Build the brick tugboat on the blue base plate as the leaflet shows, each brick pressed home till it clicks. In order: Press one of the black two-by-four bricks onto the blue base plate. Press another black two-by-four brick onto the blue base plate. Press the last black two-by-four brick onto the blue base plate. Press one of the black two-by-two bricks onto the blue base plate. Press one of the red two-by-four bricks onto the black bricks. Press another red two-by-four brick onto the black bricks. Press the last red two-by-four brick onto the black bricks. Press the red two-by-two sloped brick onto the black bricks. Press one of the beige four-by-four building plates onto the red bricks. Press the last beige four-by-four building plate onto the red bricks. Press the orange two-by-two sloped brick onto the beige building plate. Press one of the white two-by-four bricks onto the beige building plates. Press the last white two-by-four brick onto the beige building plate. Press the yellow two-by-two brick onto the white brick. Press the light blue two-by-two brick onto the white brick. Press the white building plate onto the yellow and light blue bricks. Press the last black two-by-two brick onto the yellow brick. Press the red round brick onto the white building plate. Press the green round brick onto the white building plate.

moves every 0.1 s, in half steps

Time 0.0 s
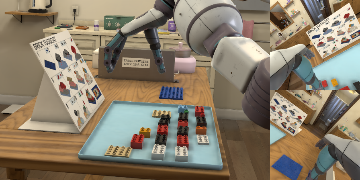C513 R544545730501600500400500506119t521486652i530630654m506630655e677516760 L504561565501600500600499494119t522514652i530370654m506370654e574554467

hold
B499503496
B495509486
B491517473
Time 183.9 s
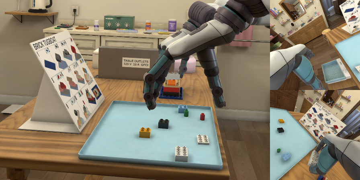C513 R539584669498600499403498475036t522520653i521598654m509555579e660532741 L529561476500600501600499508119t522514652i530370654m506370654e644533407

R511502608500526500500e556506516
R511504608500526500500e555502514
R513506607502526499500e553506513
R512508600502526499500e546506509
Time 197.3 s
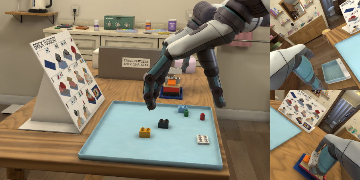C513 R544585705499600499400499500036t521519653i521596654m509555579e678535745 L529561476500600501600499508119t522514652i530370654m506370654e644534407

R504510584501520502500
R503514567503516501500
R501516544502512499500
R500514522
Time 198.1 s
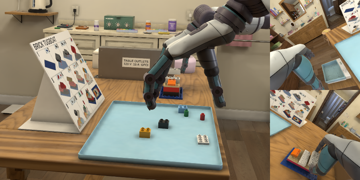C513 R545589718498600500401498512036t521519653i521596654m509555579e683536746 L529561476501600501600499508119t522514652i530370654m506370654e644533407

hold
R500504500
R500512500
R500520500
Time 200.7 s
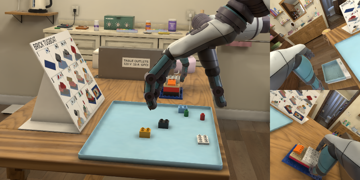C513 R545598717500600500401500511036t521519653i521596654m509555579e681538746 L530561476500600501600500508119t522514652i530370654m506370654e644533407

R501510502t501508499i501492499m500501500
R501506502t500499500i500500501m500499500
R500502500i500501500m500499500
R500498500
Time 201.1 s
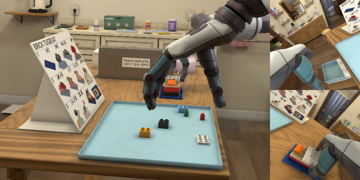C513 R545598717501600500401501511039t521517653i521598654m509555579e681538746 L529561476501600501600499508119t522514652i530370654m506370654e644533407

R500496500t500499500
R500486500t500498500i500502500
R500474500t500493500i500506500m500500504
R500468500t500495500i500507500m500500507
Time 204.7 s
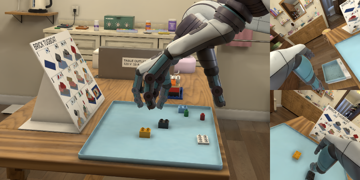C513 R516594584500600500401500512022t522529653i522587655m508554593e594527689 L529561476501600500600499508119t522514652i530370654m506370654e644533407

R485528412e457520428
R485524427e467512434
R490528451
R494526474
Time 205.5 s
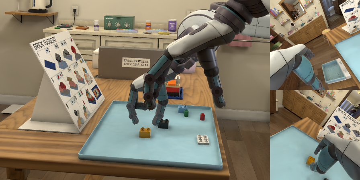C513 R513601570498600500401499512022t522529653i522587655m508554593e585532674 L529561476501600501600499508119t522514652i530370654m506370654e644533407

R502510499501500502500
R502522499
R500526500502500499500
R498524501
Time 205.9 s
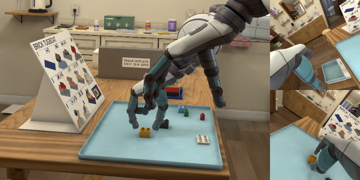C513 R513605570498600501401498512022t522529653i522587655m508554593e585534673 L529561476501600501600499508119t522514652i530370654m506370654e644533407

R499520498
R502514499
hold
hold
R498500501
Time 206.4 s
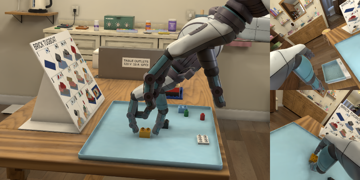C513 R514607570498600501401498512022t522529653i522587655m508554593e585536673 L529561476501600501600499508119t522514652i530370654m506370654e644533407

hold
hold
hold
Rt500504500i500497500
Rt500505500i500495500
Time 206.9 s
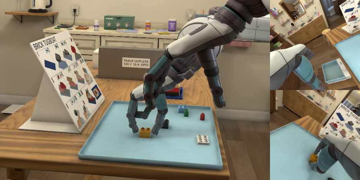C513 R513608570498600501401498512019t522530653i523586655m508554593e585536673 L529561476501600501600499508119t522514652i530370654m506370654e644533407

Rt500505500
Rt500504500i501495500
Rt499500500i500498500
Rt500508498i501491498m500500498
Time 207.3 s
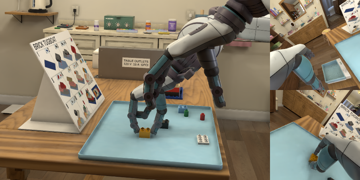C513 R513607570498600501401498512015t521533653i523583655m508554593e585536673 L529561476501600501600499508119t522514652i530370654m506370654e644533407

Rt502518495i503482495m500499496
Rt503525492i504476492
R500492500m500500496e500488500
R500478500t503525493i504475492m500500496
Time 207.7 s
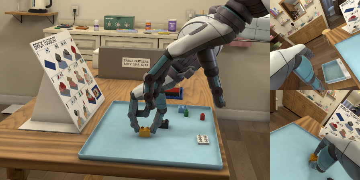C513 R513606570498600501401498511011t522536653i523581655m509554588e585535673 L529561476501600501600499508119t522514652i530370654m506370654e644533407

R503460505m500500496
R504444518m500500496
R509442542e522466543
R517452574m500500496e536468567
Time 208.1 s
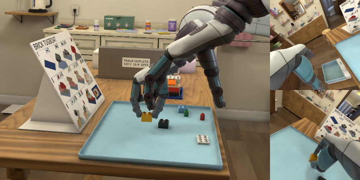C513 R515595576498600501401498512011t522536653i524581655m509554583e587529678 L529561476501600501600499508119t522514652i530370654m506370654e644534407

R520460594e549474585
R522470602m500501497e556482591
R523476604e560488589
R523484604e563494585
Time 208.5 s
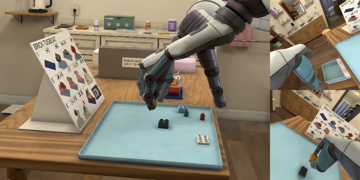C513 R520589599498600500401498511012t522536653i524581655m509555580e599525697 L529561476501600501600499508119t522514652i530370654m506370654e644533407

R520482603500500500500m500501499e568494583
R523486604e571498579
R524486606e573500574
R524492606e576506572
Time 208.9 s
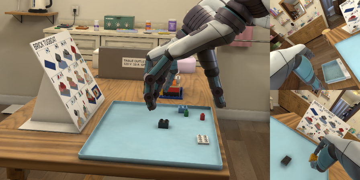C513 R525586622497600500401497511012t522536653i524581655m509556579e615525714 L529561476500600501600500508119t522514652i530370654m506370654e644534407

R520486603e577502565
R521494605e581506563
R521492605e579506555
R524494606e583510554
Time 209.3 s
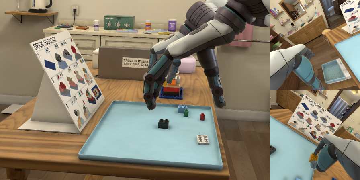C513 R530584645498600500401498511012t522536653i524581655m509556579e632526728 L529561476500600501600499508119t522514652i530370654m506370654e644534407

R524494606e586510550
R522496607e582508543
R522498607e580512537
R523500604t504524492e581516535
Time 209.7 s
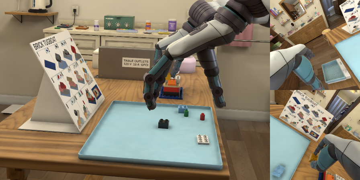C513 R535584668498600500401498511012t522536653i524581655m509556579e651529737 L529561476501600501600499508119t522514652i530370654m506370654e644534407

R521500605e575514528
R522500607e576512526
R524504606e572514521
R523506604e571512519
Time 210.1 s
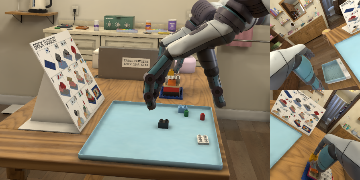C513 R540584691498600500401498511012t522536653i524581655m509556579e667532743 L529561476500600501600499508119t522514652i530370654m506370654e644534407

R519510597e562510515
R518512584
R513516565
R509518542
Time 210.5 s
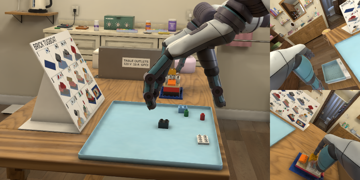C513 R543587708498600500401498511012t522536653i524581655m509556579e678535745 L529561476500600501600499508119t522514652i530370654m506370654e644534407

R504516522
R502508508
hold
hold
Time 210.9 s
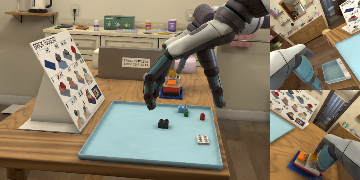C513 R544588710498600500401498511012t522536653i524581655m509556579e680536746 L529561476501600501600499508119t522514652i530370654m506370654e644534407

R500500500
R501502502501502502500
R501506502502504504500
R503508501502506504500
R502508499
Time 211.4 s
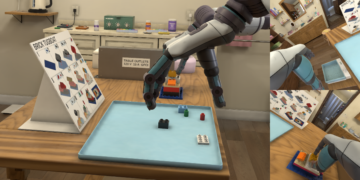C513 R544589710496600501401496514012t522536653i524581655m509556579e681536746 L529561476501600501600499508119t522514652i530370654m506370654e644534407

R500508500500500500500
hold
R500504500
hold
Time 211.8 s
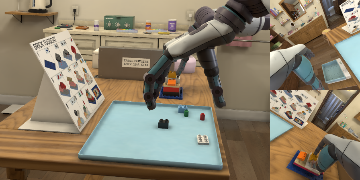C513 R544590710496600501401496514012t522536653i524581655m509556579e681536746 L529561476501600501600499508119t522514652i530370654m506370654e644534407

hold
R500508500
R500514500t504524493
R500518500
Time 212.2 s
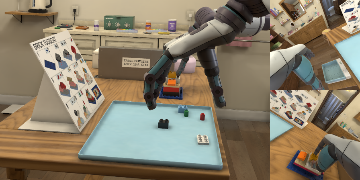C513 R544591710496600501401496514012t522536653i524581655m509556579e681537746 L529561476500600501600499508119t522514652i530370654m506370654e644534408

R498522501
R498526501498500496500
R498526501499500494500
R498526501499500494500t502524492
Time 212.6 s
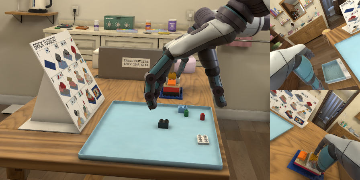C513 R544591710497600501401497514012t522536653i524581655m509556579e680537746 L530561476500600501600500508119t522514652i530370654m506370654e644534408

hold
hold
hold
R501518502t502518495i503481494
R501510502t501506499i501493499
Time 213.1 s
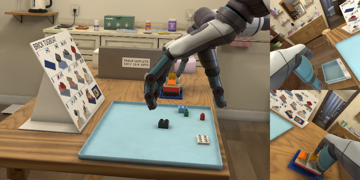C513 R544592710498600501401498514012t522536652i524581655m509556579e680537746 L529561476500600501600499508119t522514652i530370654m506370654e644534407

R500506500t500499500i499500500
R500502500i500501500
R500500500t500499500
R501496502i500500499
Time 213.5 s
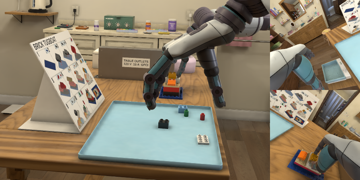C513 R544591710499600501401499514016t522533653i524584655m509556579e679537746 L529561476501600501600499508119t522514652i530370654m506370654e644534407

R500482500t500497500i500502500
R501468497t500495500i499505500m500499504e497482499
R501456479m500499508
R504452456500498500500m500498509
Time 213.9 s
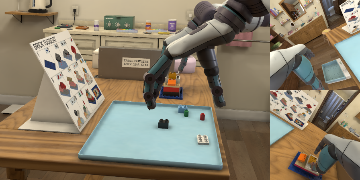C513 R544584707499600500401499514022t521529653i523588655m509554585e679534746 L529561476501600501600499508119t522514652i530370654m506370654e644534408

R504464425m500500507
R507482402500498500500m500500506
R506496391500496500500m500500503e458490491
R508504390500496500500m500500502e453486489
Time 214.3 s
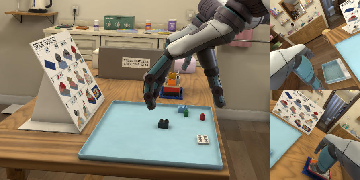C513 R546580686498600501401498512022t521528653i523589655m509554592e673532744 L529561476501600501600499508119t522514652i530370654m506370654e644534407

R507510388e447486487
R508516390499496498500m500501501e442492485
R507522393e438496481
R507528393498496501500e437496479
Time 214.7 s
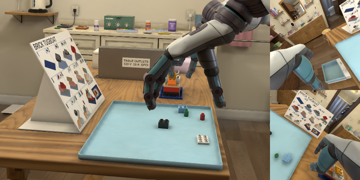C513 R547584662499600500400498510023t521528653i523589655m509555593e660530741 L529561476501600501600499508119t522514652i530370654m506370654e644534407

R506536395
R507544402500496500500
R504552420
R503554441498498501500e456516481
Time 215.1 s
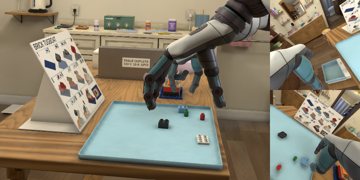C513 R548594642498600501400498508023t521528653i523589655m509555593e645532735 L529561476501600501600499508119t522514652i530370654m506370654e644534407

R503548465498498501500
R503536483
R502522495
hold
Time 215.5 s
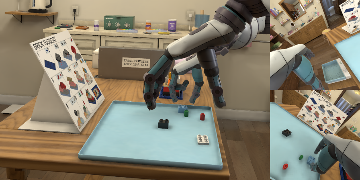C513 R549601639498600500400498507023t521528653i523589655m509555593e641535734 L529561476501600501600499508119t522514652i530370654m506370654e644533407

hold
hold
R498510501500498500500i500498499
R498520501t500504500i500494499m500500498
R498524501t500500501i500499500m500499500
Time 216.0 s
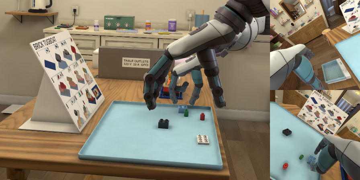C513 R548603639498600500400498506021t521529653i523586654m509555592e641536734 L529561476501600501600499508119t522514652i530370654m506370654e644533407

R498524501t500503500i500497500m500500499
R500520500t500498500i500502500m500500501
R500514500
R500506500
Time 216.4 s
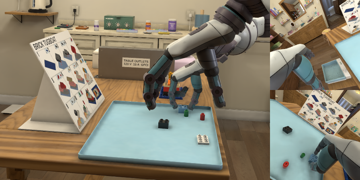C513 R548607639498600500400498506021t521529653i523586654m509554592e641539734 L529561476501600501600499508119t522514652i530370654m506370654e644533407

hold
hold
Rt500503500i500499500
Rt500505500i500497500
hold
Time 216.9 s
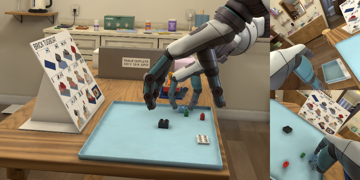C513 R548607639498600500400498506018t521532653i523585654m509554592e641539734 L529561476501600501600499508119t522514652i530370654m506370654e644533407

Rt500504500
Rt500503500i500497500
Rt500503500
Rt500499500i500501500
Rt501508498i501493498m500500498
Rt501518495i502483496m500499496
Rt502524492i503477493
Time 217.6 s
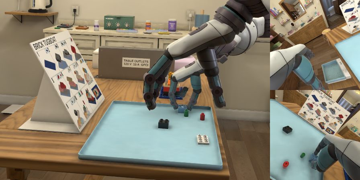C513 R548607639498600500400498506012t522536653i523583654m509554590e641539734 L529561476501600501600499508119t522514652i530370654m506370654e644533407

R500492500t502523493m500500496e500488500
R500478500t503524493i504477493m500500496
R501458502m500500496
R500438509m500500496
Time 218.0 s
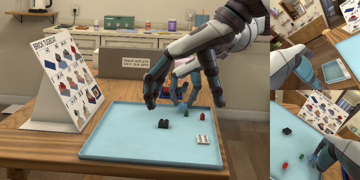C513 R548603639498600500400498506011t521537653i523582654m509554585e641536734 L529561476501600501600499508119t522514652i530370654m506370654e644533407

R498430529m500500496e527466510
R497430559500502500500e549464519
R497438583t503523493m500501497
R497448597499502498500
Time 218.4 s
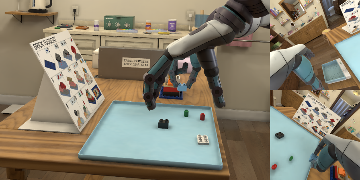C513 R548588651497600500400497507011t521537653i524582654m509554581e651529738 L529561476501600501600499508119t522514652i530370654m506370654e644533407

R497462601499502498500
R494470605500502500500m500501498e568502523
R494476605e562504519
R495480606500502500500e559506516
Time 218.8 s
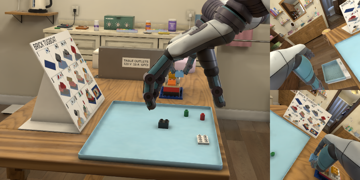C513 R547581673498600500400498508012t521537653i524582654m509556579e666530743 L529561476501600501600499508119t522514652i530370654m506370654e644533407

R494486609e553508515
R494490609501502502500e550508512
R496496608501504502500e545510510
R495500606e537510507
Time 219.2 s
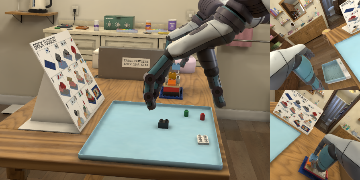C513 R546578697498600500400498510012t521537653i524582654m509556578e677532745 L529561476501600501600499508119t522514652i530370654m506370654e644533407

R494506600e529510506
R495512588500502500500e524508504
R496516566
R497522541
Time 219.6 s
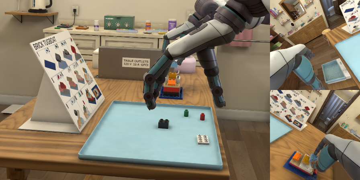C513 R545581716498600499401498511012t521537653i524582654m509556578e683534746 L529561476500600501600499508119t522514652i530370654m506370654e644533407

R499518521
R501508506
hold
hold
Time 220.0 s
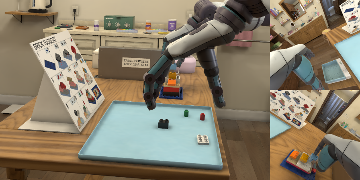C513 R545583719498600499401498511012t521537653i524582654m509556578e683535746 L529561476501600501600499508119t522514652i530370654m506370654e644533407

hold
R502504499501504502500
R503508501502506504500
R503516501
